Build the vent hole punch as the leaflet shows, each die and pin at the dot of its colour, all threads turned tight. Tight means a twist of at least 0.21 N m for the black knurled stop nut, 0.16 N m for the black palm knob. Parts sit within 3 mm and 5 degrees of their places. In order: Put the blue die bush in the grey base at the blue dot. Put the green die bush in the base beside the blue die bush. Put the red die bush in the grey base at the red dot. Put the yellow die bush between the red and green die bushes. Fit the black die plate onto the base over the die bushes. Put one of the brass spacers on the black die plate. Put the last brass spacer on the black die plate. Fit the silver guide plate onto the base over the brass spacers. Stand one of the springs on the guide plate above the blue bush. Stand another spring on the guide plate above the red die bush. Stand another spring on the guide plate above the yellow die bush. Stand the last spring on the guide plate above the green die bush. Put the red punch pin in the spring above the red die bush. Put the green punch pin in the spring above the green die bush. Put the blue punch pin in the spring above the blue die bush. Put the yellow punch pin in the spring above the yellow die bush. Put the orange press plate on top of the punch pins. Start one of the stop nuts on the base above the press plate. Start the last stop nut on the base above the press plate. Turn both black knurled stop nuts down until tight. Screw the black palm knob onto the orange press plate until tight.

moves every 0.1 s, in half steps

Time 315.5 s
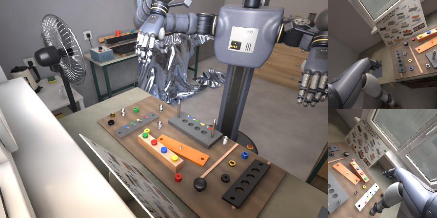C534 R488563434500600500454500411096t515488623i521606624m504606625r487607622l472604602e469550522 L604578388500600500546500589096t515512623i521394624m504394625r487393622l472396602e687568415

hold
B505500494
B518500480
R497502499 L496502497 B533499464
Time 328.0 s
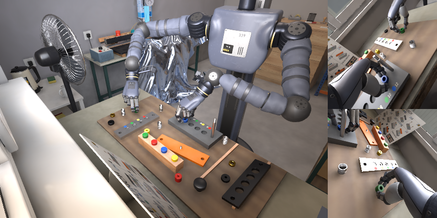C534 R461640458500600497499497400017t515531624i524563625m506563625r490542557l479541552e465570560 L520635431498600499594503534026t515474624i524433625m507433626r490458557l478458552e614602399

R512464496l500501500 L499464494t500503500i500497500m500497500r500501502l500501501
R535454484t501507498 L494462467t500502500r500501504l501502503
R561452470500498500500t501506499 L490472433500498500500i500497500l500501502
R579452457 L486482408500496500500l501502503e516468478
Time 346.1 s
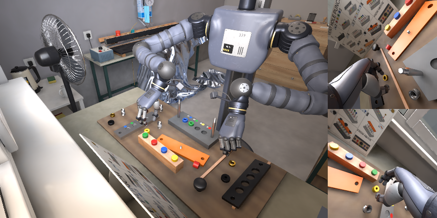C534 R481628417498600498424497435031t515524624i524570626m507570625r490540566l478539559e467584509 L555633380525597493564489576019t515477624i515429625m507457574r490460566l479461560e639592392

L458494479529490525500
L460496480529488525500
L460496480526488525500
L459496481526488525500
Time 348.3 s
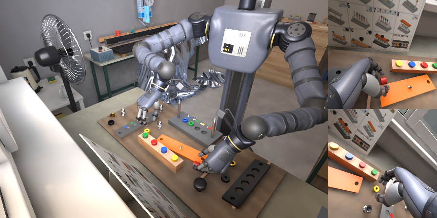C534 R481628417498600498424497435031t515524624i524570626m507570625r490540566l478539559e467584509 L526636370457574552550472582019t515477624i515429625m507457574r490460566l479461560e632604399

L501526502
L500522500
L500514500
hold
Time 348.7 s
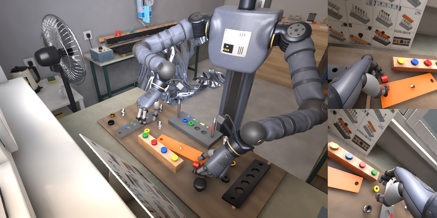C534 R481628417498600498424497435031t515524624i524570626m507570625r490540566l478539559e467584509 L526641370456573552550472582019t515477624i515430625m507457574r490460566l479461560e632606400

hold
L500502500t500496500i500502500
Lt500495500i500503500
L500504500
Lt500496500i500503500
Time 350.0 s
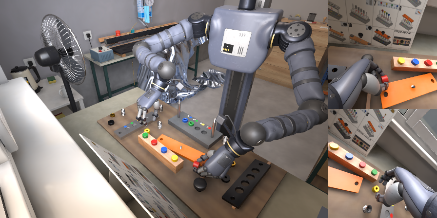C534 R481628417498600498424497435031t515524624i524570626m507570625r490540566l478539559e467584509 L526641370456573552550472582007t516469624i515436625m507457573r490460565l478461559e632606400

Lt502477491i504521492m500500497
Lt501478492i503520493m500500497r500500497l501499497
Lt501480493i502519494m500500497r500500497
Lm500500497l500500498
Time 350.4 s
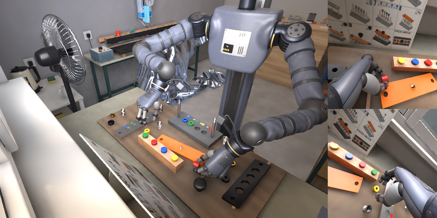C534 R481628417498600498424497435031t515524624i524570626m507570625r490540566l478539559e467584509 L526641370456573552550472582007t516468624i515436625m507457569r490460561l479460556e632606400

Lt501481494i502518494m500500497r500500497l500500498
L500500500t501484495i502515495m500500497l500500498
L500490500t500486496i502513496m500500497r500499497l500499498
L500480500t501487496i502512496m500500497l500499498
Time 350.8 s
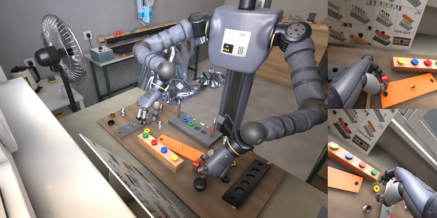C534 R481628417498600498424497435031t515524624i524570626m507570625r490540566l478539559e467584509 L526640370457573552550471582007t515468624i515436625m507457565r491460558l479460553e632606400

L500474500t500492498i501507498r499499498l500499498
L500476500t501496499i501503499m500499499r499499499
L500482500i501504499m500499500r499498500
L500490500t501494498i501506498
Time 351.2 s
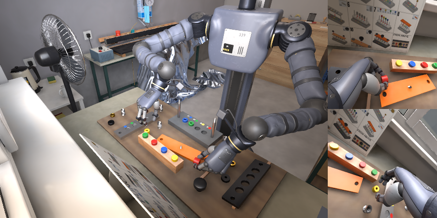C534 R481628417498600498424497435031t515524624i524570626m507570625r490540566l478539559e467584509 L526636370456573552550472582008t515469624i515435625m507456564r490458557l478459552e632605399

L500496500t501491498i501510498r500499500
Lt501488497i501512497
Lt501485495i502515495m500499499r500500499l500499500
Lt502484495i503516495
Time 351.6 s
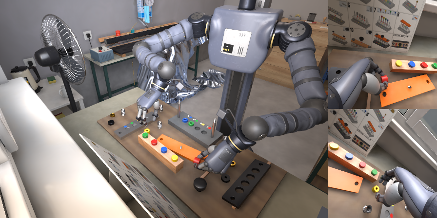C534 R481628417498600498424497435031t515524624i524570626m507570625r490540566l478539559e467584509 L526636370456573552550472582007t515468624i515436625m507455563r490458557l478459551e632604399

Lt502485495r500499499
Lt501486496i502514496l500500499
Lt501487496
Li501513496
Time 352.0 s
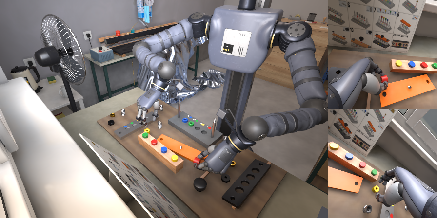C534 R481628417498600498424497435031t515524624i524570626m507570625r490540566l478539559e467584509 L526636370456573552550472582007t515468624i515436625m507455563r490457556l478458551e632604399

L500496500497500499500t502488497i502512497
L500480500495502496500t502489497
L501460502490506489500i502511497
L502446504484510481500t501490497i502511497
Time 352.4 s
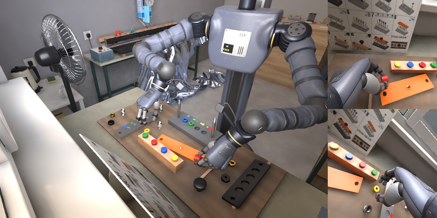C534 R481628417498600498424497435031t515524624i524570626m507570625r490540566l478539559e467584509 L526630370462578549551473582008t516468624i515435625m507455563r490457556l478458551e632602397

L505442506477512478500t500492498i501509498
L514446509475512474500
L522454511475514473500t501493498i501508498
L525464514475514473500l501500501
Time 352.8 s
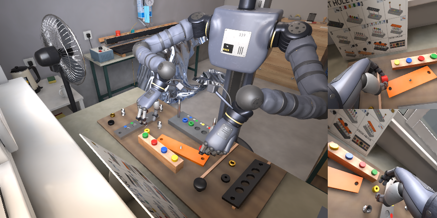C534 R481628417498600498424497435031t515524624i524570626m507570625r490540566l478539559e467584509 L530620371482591536554478581008t515468624i515435626m507455563r490457556l478458551e629594393

L528476515475512474500t501494498i501506498m500500501r500501500
L528488515475512474500t500495499m500501502r500501501e500472487
L530496514473512474500l500501502e501474488
L533500516473510474500t501491498i501509498l500501501
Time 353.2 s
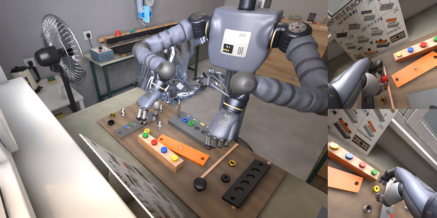C534 R481628417498600498424497435031t515524624i524570626m507570625r490540566l478539559e467584509 L538618374503598518557483580008t515469624i515435625m507456565r490458557l478459552e629588390

L539504518474510475500t501488497i501511497m500500499
L545510522474510475500r500499499l500499499
L552514522474510475500t501490497
L553516524473510474500t501491497i502510497m500499499
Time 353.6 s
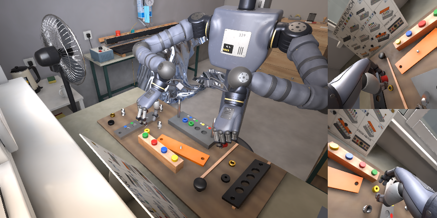C534 R481628417498600498424497435031t515524624i524570626m507570625r490540566l478539559e467584509 L548621378521598498560489579007t515468624i515435625m507456564r490457557l478458551e632586389

L553516524473508474500t501492498i502509498r500500499
L553516524474508475500i501508498
L552518522474508475500i501509498
L554518522473506474500
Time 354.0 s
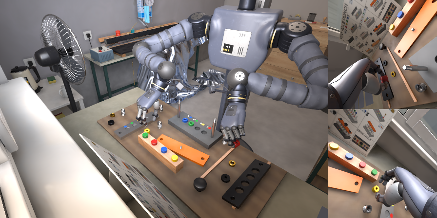C534 R481628417498600498424497435031t515524624i524570626m507570625r490540566l478539559e467584509 L560624382538590477563493577008t516468624i515435625m507455563r490457556l478458551e635586389

L552518522471506475500i501508498
L542518521472506476500t500493498e496500500
L532524517473506478500t500494498i501506498m500501501r500500501e487500500
L524542512476504479500m500501502r500501501l501501501
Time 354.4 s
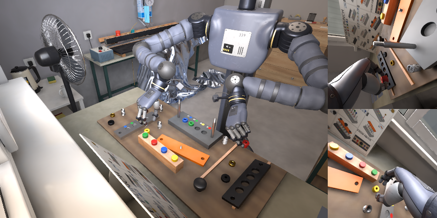C534 R481628417498600498424497435031t515524624i524570626m507570625r490540566l478539559e467584509 L569628385551575458566498575008t515469624i515436625m507455563r490457557l478458551e634587389

L523562510479504482500i501505499r500501502
L515564508484502486500t500491498i501508498
L505552504487502489500r499500500
L498532501t500495499i500506499
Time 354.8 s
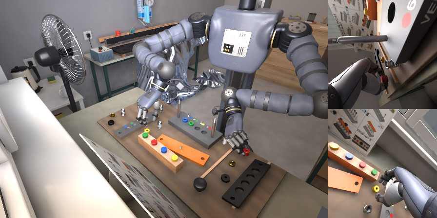C534 R481628417498600498424497435031t515524624i524570626m507570625r490540566l478539559e467584509 L572640386557564449567500574007t515468624i515435625m507456565r490458558l478459552e631592392

L498516501497500499500l500500501
L500506500t500496499m499500501r500500501
L503504501i501505499m499500502r500500502l501500502
L500502500
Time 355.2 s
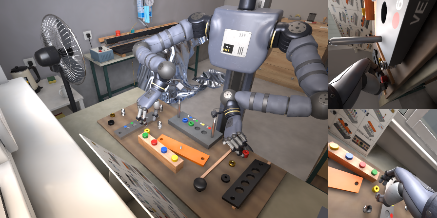C534 R481628417498600498424497435031t515524624i524570626m507570625r490540566l478539559e467584509 L572642386557564449567500575008t515468624i515435626m506456566r490458559l478459554e631594392

L500500500m500500502r500501501
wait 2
Lt500498499i500503499
Lt499500500i499500500m500500499r500499500
Lt500501500i500498500
Lt500503500i500497500
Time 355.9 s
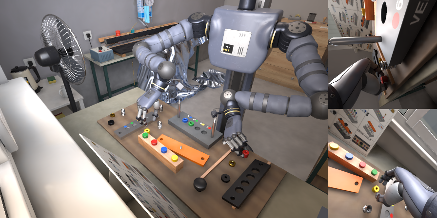C534 R481628417498600498424497435031t515524624i524570626m507570625r490540566l478539559e467584509 L572642386557564449567500575010t515470625i515433626m506456566r490458560l479459554e631594392

Lt500504500i500496500
Lt500508500i500493500m500500502r500501501l500501501
Li500496500m500499503r500500502l500501503
Lm500500506r500500502l500501504
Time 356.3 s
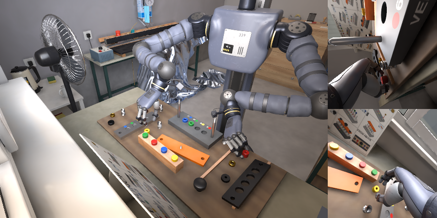C534 R481628417498600498424497435031t515524624i524570626m507570625r490540566l478539559e467584509 L572642386557564449567500575020t515477625i515427626m506456568r490458561l478460556e631594392

Lm500500505r500500502
Lm500500502r500500502
L500488500504500503500m500500502r500500502l500500501
L502470499510500511500m500500502r500500502
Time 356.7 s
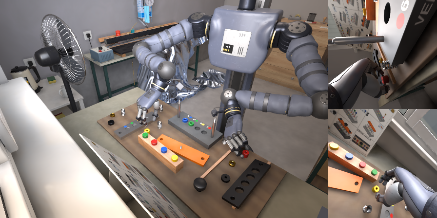C534 R481628417498600498424497435031t515524624i524570626m507570625r490540566l478539559e467584509 L572640386556566450567500575021t515478624i515428626m506456572r490458564l478461559e631593392

L504458498515504517500l501500501
L505460497520508521500i500501500r500501501
L505468497523512522500r500501501e563470492
L505480497524516524500e568468496
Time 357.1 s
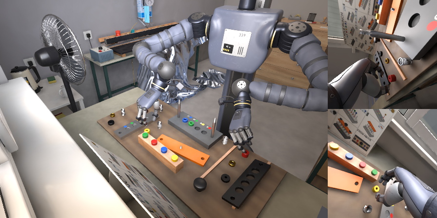C534 R481628417498600498424497435031t515524624i524570626m507570625r490540566l478539559e467584509 L572633386541581458572500570021t515478624i515428626m506456574r490459565l479461559e642588390

L505486497523518522500r500501501
L505490497524518521500
L504490495524518519500
L504490495525520518500
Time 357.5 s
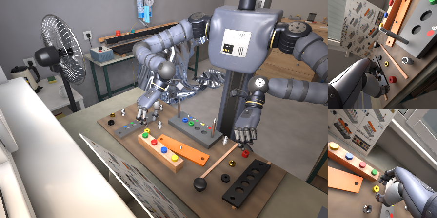C534 R481628417498600498424497435031t515524624i524570626m507570625r490540566l478539559e467584509 L573631385523592468580500559021t515478624i515428626m506456574r490460566l479461559e657582391

L505490497525520518500
L505490497527518517500
L504492495527518517500
L503492494528518515500
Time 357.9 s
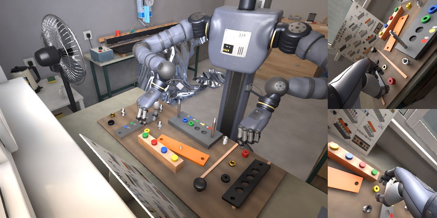C534 R481628417498600498424497435031t515524624i524570626m507570625r490540566l478539559e467584509 L573630385508599485588500548021t515478624i515428626m506456574r490460566l479461559e670576395

L502492495527518513500
L502492495524516512500
L503494496516510510500
L502496499507504505500
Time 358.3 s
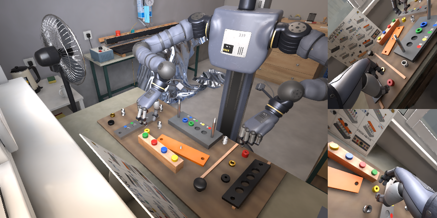C534 R481628417498600498424497435031t515524624i524570626m507570625r490540566l478539559e467584509 L573628385500600499592500539021t515478624i515428626m506456574r490460566l479461559e676573397

L500498500503502501500
hold
hold
hold
Lt500501500i500498500m500500501
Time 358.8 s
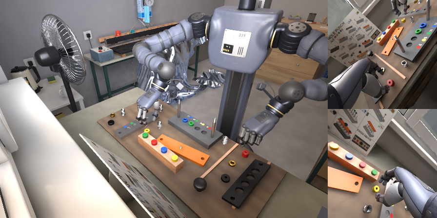C534 R481628417498600498424497435031t515524624i524570626m507570625r490540566l478539559e467584509 L573628385500600500592500538021t515478624i515428626m506456574r490460566l479461559e676572397

Lt500508501i501490501m499500511
Lt500520501i502479501m498486535
Lt500527500i505475500m497464547
Lt500526498i504478498m499442539
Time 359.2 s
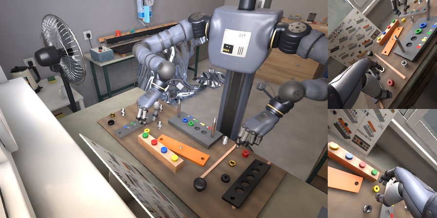C534 R481628417498600498424497435031t515524624i524570626m507570625r490540566l478539559e467584509 L573628385500600500592500538065t515500626i518405627m504436616r490460566l479461559e676572397

Lt500517497i506486497m502456518
Lm503473502
Lm502487499
hold
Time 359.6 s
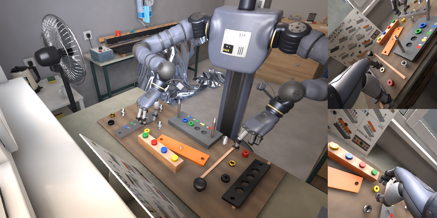C534 R481628417498600498424497435031t515524624i524570626m507570625r490540566l478539559e467584509 L573628385500600500592500538096t515512623i523399626m506396625r490460566l479461559e676572397

Lt500498501i501500500m500504500
L502506499499506503500t500490502i501508500m500512500
L504514498499514503500t500489502i501509500
L506516499499516503500t500487501i500507499m500512500
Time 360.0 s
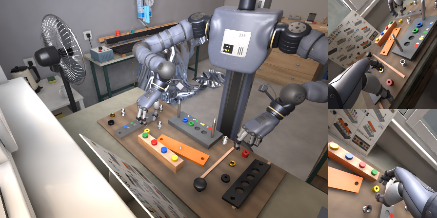C534 R481628417498600498424497435031t515524624i524570626m507570625r490540566l478539559e467584509 L573630385499600500595501532082t515504625i524407626m506406625r490460566l479461559e676573398

L504512498497516504500i500507499m500512500
L502508499499512503500i500510500m500512500
L503506501t500497498i500511500m500512500
L503504501500502500500t500493499i500511500m500512500
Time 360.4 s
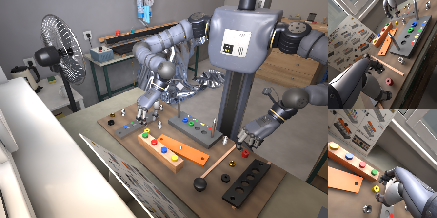C534 R481628417498600498424497435031t515524624i524570626m507570625r490540566l478539559e467584509 L574632384497600499597503526061t515495625i524418626m506421625r490460566l479461559e678573399

Lt500490500i500511500m500511500
L500500500t500489500i500507500m500505500
Lt500489500i500506500m500503500
Lt500489500
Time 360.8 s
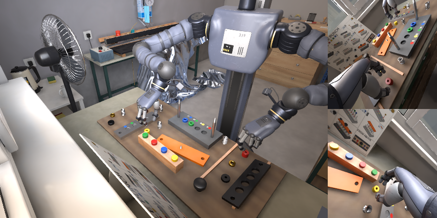C534 R481628417498600498424497435031t515524624i524570626m507570625r490540566l478539559e467584509 L574632384497600499597503525039t515482624i524428626m506429625r490460566l479461559e678573399

Lt500496499i500505499m500504499
Lt500499500i500501500m500501500
Lt500497500i500502500m500502500
Lt500500501i500499500m500499500
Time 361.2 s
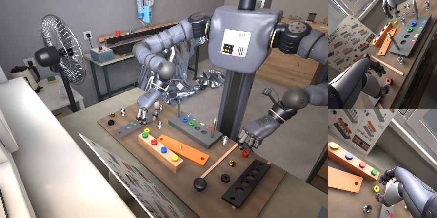C534 R481628417498600498424497435031t515524624i524570626m507570625r490540566l478539559e467584509 L574632384497600499597503525032t515478624i524430626m506431625r490460566l479461559e678573399

L499512498t500498500m500499500
L499526498
L499536498
L500534500t500497500i500502500m500502500
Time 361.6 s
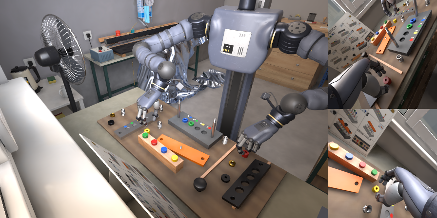C534 R481628417498600498424497435031t515524624i524570626m507570625r490540566l478539559e467584509 L574637384497600499597503525032t515477624i524430625m506430625r490460566l479461559e677574399

L500524500t500495500i500504500m500505500
L500510500i500504500
Lt500495500i500504500m500505500
Lt500496500i500504500m500504500
